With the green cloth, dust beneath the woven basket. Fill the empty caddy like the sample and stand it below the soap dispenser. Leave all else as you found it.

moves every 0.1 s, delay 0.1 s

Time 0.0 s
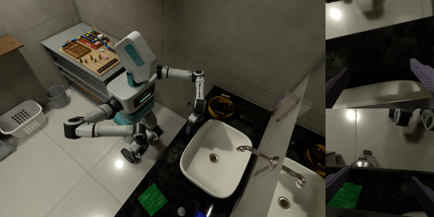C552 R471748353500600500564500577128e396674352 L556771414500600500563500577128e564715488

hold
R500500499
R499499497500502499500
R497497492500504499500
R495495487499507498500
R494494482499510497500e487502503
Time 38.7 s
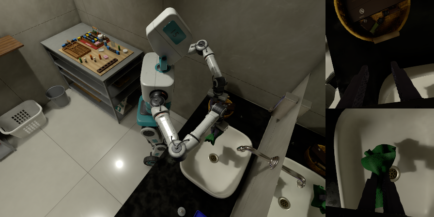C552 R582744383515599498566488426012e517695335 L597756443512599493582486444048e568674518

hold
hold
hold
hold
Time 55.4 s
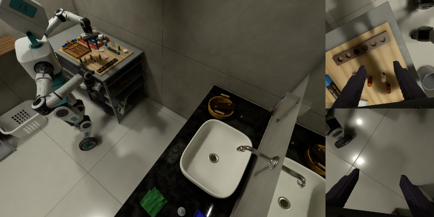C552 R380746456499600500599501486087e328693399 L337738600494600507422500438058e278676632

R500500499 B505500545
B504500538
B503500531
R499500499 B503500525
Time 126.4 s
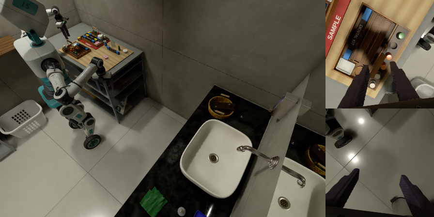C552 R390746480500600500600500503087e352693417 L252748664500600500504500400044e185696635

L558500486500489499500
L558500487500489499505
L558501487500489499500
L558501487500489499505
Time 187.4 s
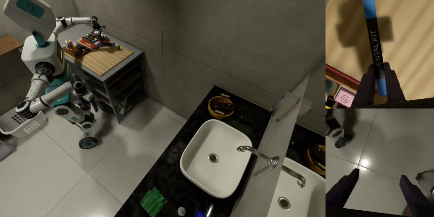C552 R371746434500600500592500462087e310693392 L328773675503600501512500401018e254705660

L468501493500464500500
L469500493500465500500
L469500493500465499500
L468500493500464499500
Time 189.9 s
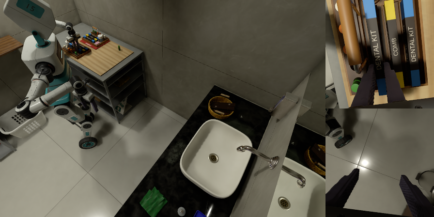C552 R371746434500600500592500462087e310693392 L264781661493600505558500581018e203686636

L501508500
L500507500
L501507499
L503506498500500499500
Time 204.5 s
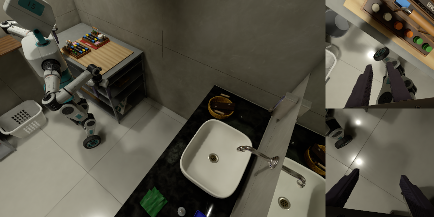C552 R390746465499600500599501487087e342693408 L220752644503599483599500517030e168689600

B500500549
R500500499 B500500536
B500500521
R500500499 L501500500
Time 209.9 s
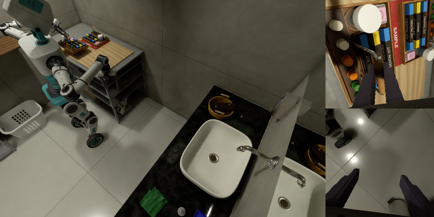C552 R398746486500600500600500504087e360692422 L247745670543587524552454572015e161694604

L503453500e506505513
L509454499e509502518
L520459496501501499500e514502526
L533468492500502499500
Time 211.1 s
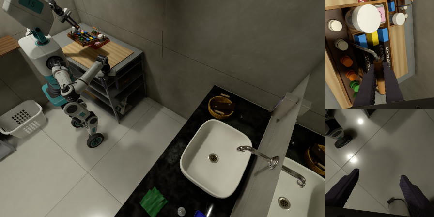C552 R398746486500600500600500504087e360693422 L292719660545587522557454568015e194697640

L537498491501503499500
L523497494
L510497497
hold
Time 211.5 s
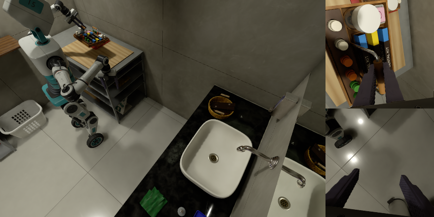C552 R398746486500600500600500504087e360693422 L306718657546587521559453566015e210698647

hold
hold
hold
B500500497
B500500491
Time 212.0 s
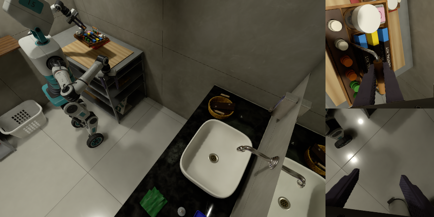C552 R398746486500600500600500504087e360693422 L306719657546587521559453566015e210698648

B500500485
B499500479
R500500499 L500497499 B499500474
B499500468
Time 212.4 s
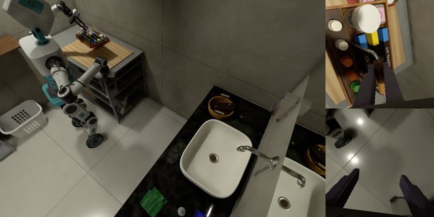C552 R396746480500600500600500499087e355693418 L312719655547587519561453564015e216698650

L500497499 B499500462
R500500499 B499500457
B498500452
R499500499 L500497499 B498500447
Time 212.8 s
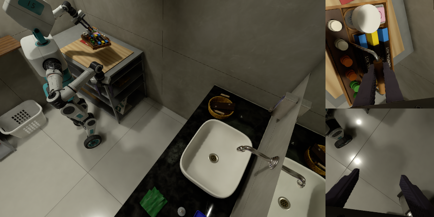C552 R390746465500600500599500488087e343693409 L327719649548587513568453556015e230698654

B498500443
B498500439
B498500435
L499498499500501499500 B498500431
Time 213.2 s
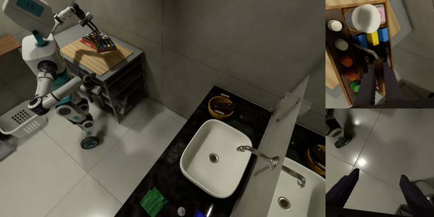C552 R378746444500600500596500471087e321693396 L347719635550587505577453544015e254698658

R499500499 B498500427
B498501424
B498501422
B498500420
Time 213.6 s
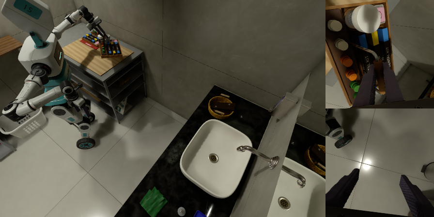C552 R357746420500600500587500451087e291693387 L370719614550586493585453525015e283698657

B498500419
B497500418
R499500499 L499497500 B497500416
B497500416
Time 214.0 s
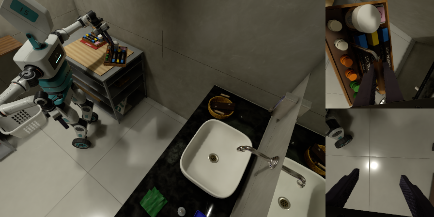C552 R328746400500600500572500431087e256693384 L389719585547586481588453503015e315698647

B498500416
L499497500 B498500417
B498500418
B497500419
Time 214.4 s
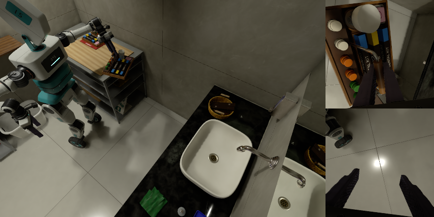C552 R294746387500600500552500414087e220693390 L400719550540586469586453480015e345698630

B497501420
B498501423
B498500426
R501500500 B498500429
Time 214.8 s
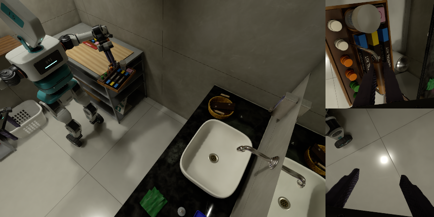C552 R260746384500600500529500404087e189692405 L402718516531586460579453460015e368698606

B498500432
B498500436
B498500440
B498500444
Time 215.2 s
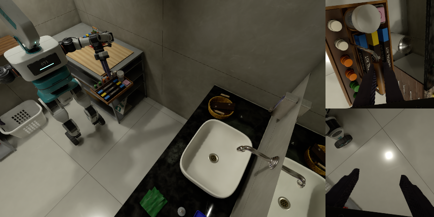C552 R230746388500600500508500400087e165693423 L397719487522586455568453444015e383698582

B499500448
B499500454
L500498501 B499500459
L500497502 B499500464
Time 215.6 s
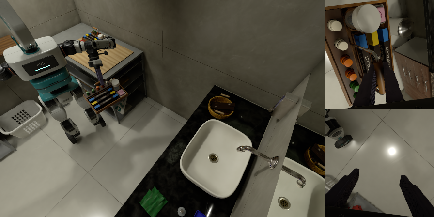C552 R209746395500600500492500400087e150693440 L389719465515586452559453434015e391698562

R500500500 L500497502 B499500470
B499500476
B499500482
B500500487
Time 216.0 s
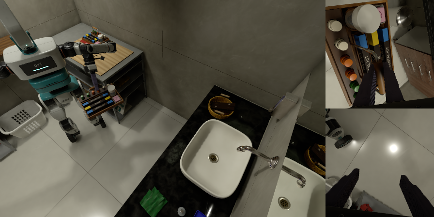C552 R197746400500600500483500401087e143693451 L383719454510586450552453429015e394698550

R501500500 L500497502 B500500493
R501500500 B501500500
B505500507
B510500515
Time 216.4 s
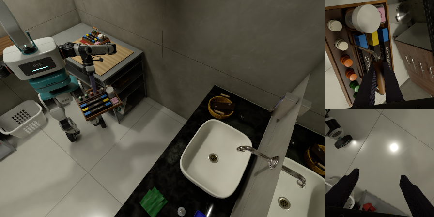C552 R194746402500600500480500402087e141693453 L382718451509586450550453427015e395698547

L500499499500499500500 B516500522
L501499500 B522501530
B527501537
R501500499 L501498501 B532501543
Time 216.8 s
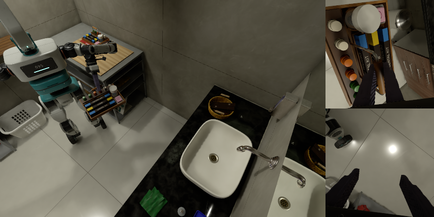C552 R206746392500600500487500401087e150693440 L390719454512586451556453431015e396698550

B536502549
B540502555
B544502561
L500497501 B548503566
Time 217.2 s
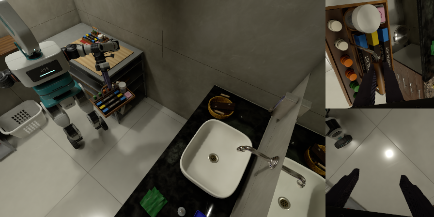C552 R235746373500600500502500400087e172693412 L407719461519586454565453440015e400698558

R501500500 B551504570
L500498501 B553504574
B556504577
B558504579
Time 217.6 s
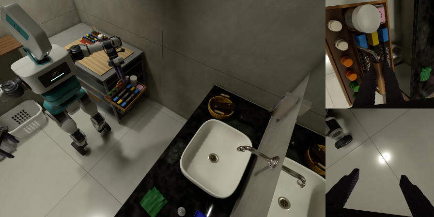C552 R281746353500600501523501403087e211693378 L431718477529586459576453456015e402698569

L500498501 B558504581
B559504582
B559505582
B559505581
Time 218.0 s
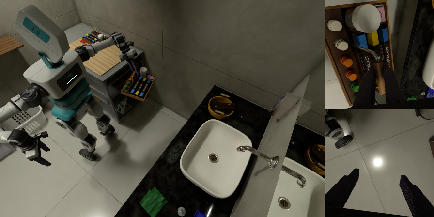C552 R338746343500600501546501411087e264693350 L452719500538586467585453476015e402698583

B558504580
B557504579
B555504576
B553504573
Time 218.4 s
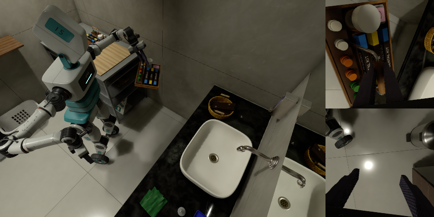C552 R396747348499600501567501426087e323693336 L468719528545586478588453498015e399698596

B550503569
B547503565
L499497499 B543502559
B539502554
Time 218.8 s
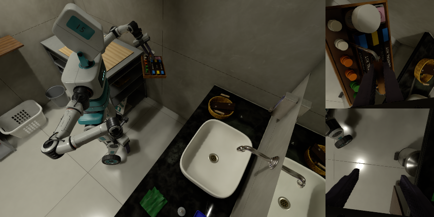C552 R443746364499600500581501442087e375693336 L475719555549586488587453517015e393698606

B535502548
R498500499 B530501542
B525500535
B520500527
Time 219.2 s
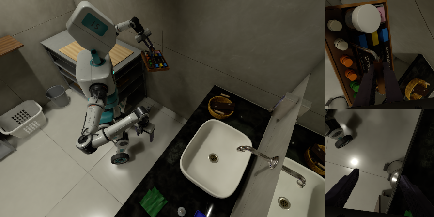C552 R474746380499600500589501454087e410693343 L477719575550586495583453530015e388698613

L499497498 B515501520
B509500513
R498499499 L499497499 B504500505
B504500496
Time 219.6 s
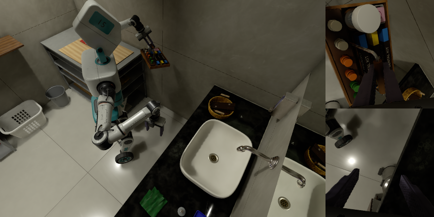C552 R487746389499600500592501461087e426693348 L477719583550586499581453535015e386698615

B508500487
L501498500 B515499478
B523499468
R501501499 L502498499 B530499459
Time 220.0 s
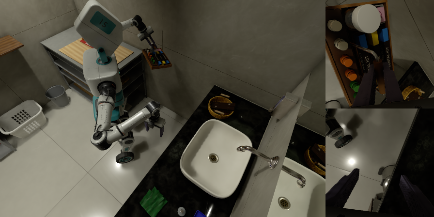C552 R486746386500600500590500457087e424693347 L484718580550586497582453532015e394698616

B535499450
R500500499 B539498443
L500497498 B544498437
B548497432
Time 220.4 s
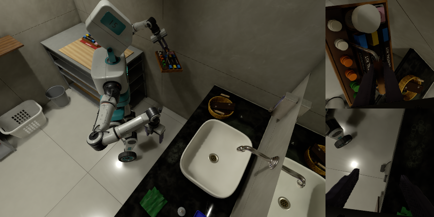C552 R486746376500600500583500444087e418693346 L513719568549586489586453520015e429698616

R500501499 B551496427
B553496423
B554496421
B554496421
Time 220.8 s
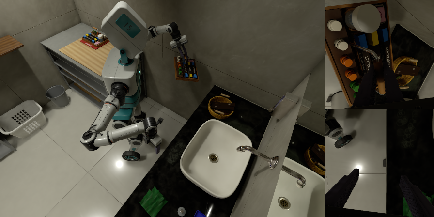C552 R483746360500600500569500427087e410693347 L552719541546586479588453500015e481698607

B554496422
B553496423
L499497500500501499500 B552496425
B549497429
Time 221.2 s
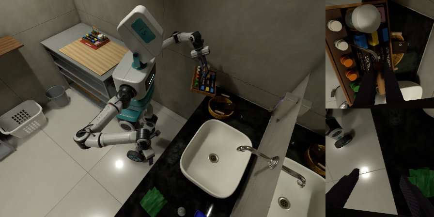C552 R475746344500600500549500413087e401693349 L586719504539586468586453479015e533698585

B545498435
B540498442
L498497501 B536498448
L498497501 B530498456
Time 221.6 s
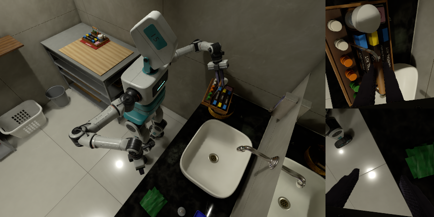C552 R466746333500600500531500405087e395693353 L607719467532586461579453461015e571698557

B524499465
B518500474
R500499501 L498497503500499499500 B512500483
L499497503
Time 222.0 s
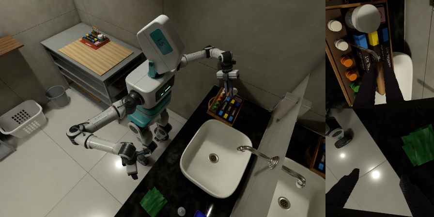C552 R460747327500600501520500402087e391693355 L615719444527586457574453452015e590698538

hold
L499496502500500500500
hold
hold
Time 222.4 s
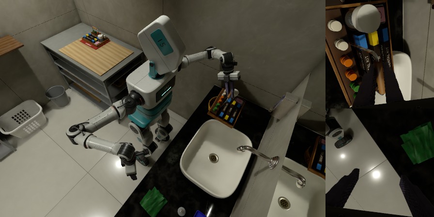C552 R459746327500600500519500402087e391693355 L615718443527586458574453452015e591698536

hold
hold
L507499500
L517500499499500499500
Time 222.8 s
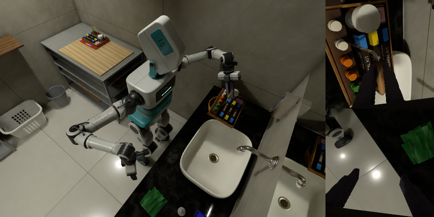C552 R460746327500600500519500402087e391693355 L615718443527586458574453452015e591698536

L530502499498501497500
L540503499498501497500
L545504498498501497500
L546504497498501497500
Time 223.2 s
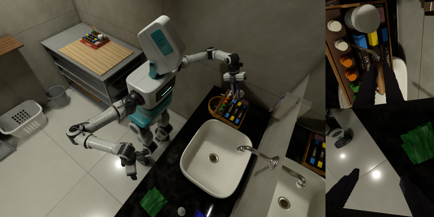C552 R460746327500600500519500402087e391693355 L628720442528585455572451452015e592699536

L546504497498500496500
L546504498498500496500
L546504498498501497500
L546504497498501497500
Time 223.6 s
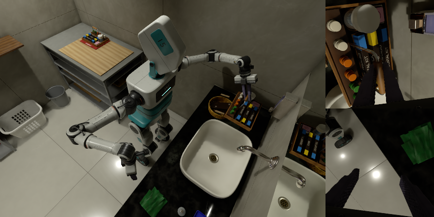C552 R460746327500600500519500402087e391693355 L648724441531583453570447452015e594701531

L544509496497500496500
L540515495497500496500
L531523496
L522530495499500498500
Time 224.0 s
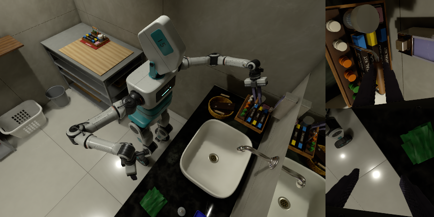C552 R460746327500600500519500402087e391693355 L668730439533580449567443453015e596704523

L514535494
L508537494
L504536495
L503535497
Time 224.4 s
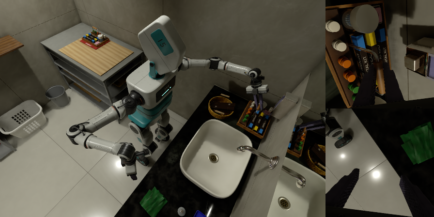C552 R460746327500600500519500402087e391693355 L676746437534579449566441453015e597709519

L502532498
L500528499
L499521500
L499514501
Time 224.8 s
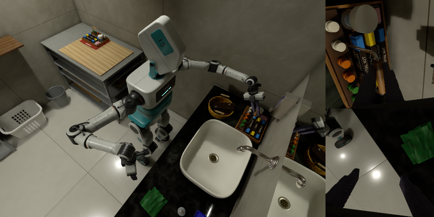C552 R460746327500600500519500402087e391693355 L677762436534579449566441453015e596715518

L499509501
L499508501
hold
L500503500
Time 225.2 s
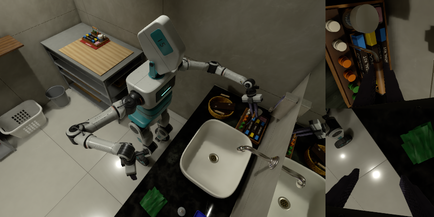C552 R459746327500600500519500402087e391693355 L677767436535578448565440453015e595718518

hold
hold
L500502499500500501531
hold
hold
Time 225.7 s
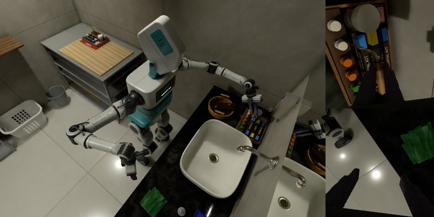C552 R459746327500600500519500402087e391693355 L677768436534579448566441453015e595718518

hold
hold
hold
L498497503
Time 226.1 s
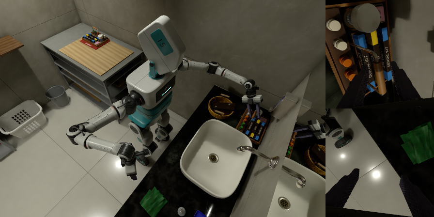C552 R460746327500600500519500402087e391693355 L677768436534579448566441453046e595718517

L495491507
L490481513
L483469519
L474464518
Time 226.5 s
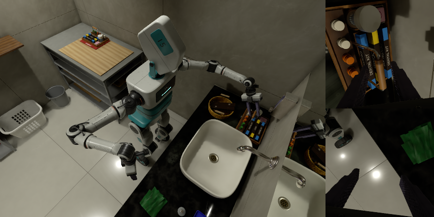C552 R460746327500600500519500402087e391693355 L675764439534579449566441453046e594716522

L464467512e491484533
L464475506
L474484503
L485492501
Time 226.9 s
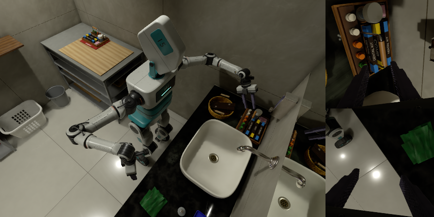C552 R459746327500600500519500402087e391692355 L661750445535579449566441453046e591710536

hold
hold
hold
hold
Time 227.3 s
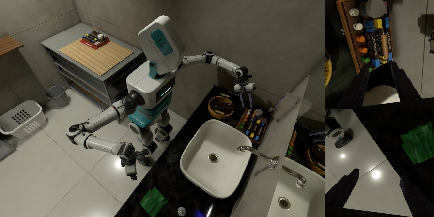C552 R460746327500600500519500402087e391693355 L658748445534579449566441453046e590709538

hold
hold
hold
hold
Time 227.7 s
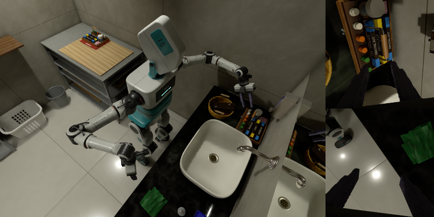C552 R460746327500600500519500402087e391693355 L658748445534579448566441453046e590709538

hold
hold
hold
hold
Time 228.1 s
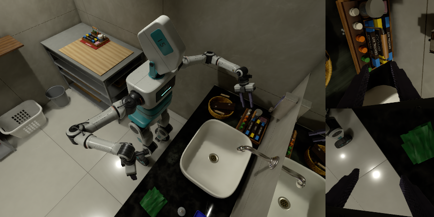C552 R459746327500600500519500402087e391693355 L658748445534579448566441453046e590709538

done
